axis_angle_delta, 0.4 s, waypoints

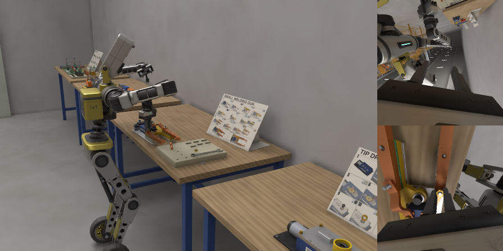R 267 -66 938, 0 0 -100, -89 -46 0, 16. L 355 216 1244, -20 -98 -6, 88 -21 43, 56. Base. Camera -375 -2223 1664, 38 88 -30, 92 -39 0

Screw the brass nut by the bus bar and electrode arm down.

right position: -0.1 0.0 0.0; rotation: 0.00 0.00 1.00 6.4; gripper: 3.1
left position: -0.1 0.0 0.0
base: 0.0 0.0 0.0
